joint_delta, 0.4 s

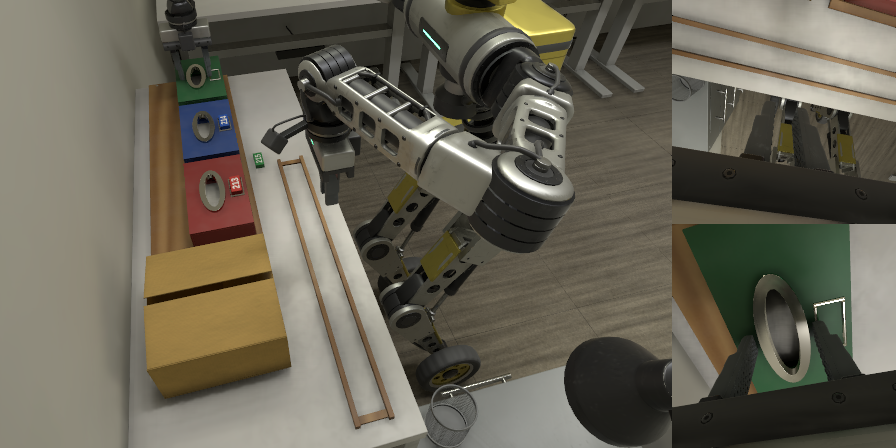R joints 99 49 -109 61 103 -82 101, 542 -398 93, 0 2 -100, -100 1 0, 55. L joints 108 55 -94 121 104 -94 66, 360 200 182, 0 0 -100, -1 -100 0, 19. Torso joints 377. Base. Camera 505 737 711, -19 -65 -74, -96 28 0

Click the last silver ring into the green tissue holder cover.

R509503499511490495509474 B500500500
